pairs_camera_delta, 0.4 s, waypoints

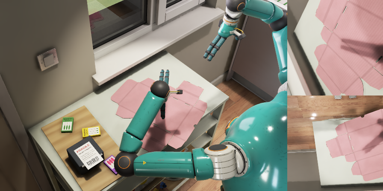R 343 -199 1357, -3 67 75, -75 48 -45, 126, tips 0 -102 126, 12 102 129, -12 102 129. L 94 -5 1409, 13 7 99, -4 100 -7, 126, tips 0 102 125, 12 -103 129, -12 -103 129. Base. Camera 1242, 2 -66 -75

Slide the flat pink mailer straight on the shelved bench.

R: position x=+0 y=+0 z=+0 thumb thumb_x=+0 thumb_y=+0 thumb_z=+0 index index_x=+0 index_y=+0 index_z=+0 middle middle_x=+0 middle_y=+0 middle_z=+0 | L: position x=-26 y=+75 z=+8 rotation rx=-17.8 ry=-9.1 rz=-19.1 thumb thumb_x=+0 thumb_y=+0 thumb_z=+0 index index_x=+0 index_y=+1 index_z=+0 middle middle_x=+0 middle_y=+1 middle_z=+0 | base forward=+0 left=+0 turn_left=+0.0
